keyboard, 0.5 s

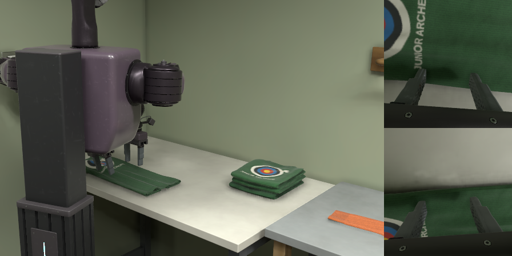R -218 601 1822, 0 100 0, 75 0 -66, 62. L -313 601 1715, 18 96 21, 75 0 -66, 62. Base. Camera 1422, 0 25 97, 100 -2 0

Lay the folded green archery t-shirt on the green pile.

R> f14 L> d2 f13 w2 k3 j2
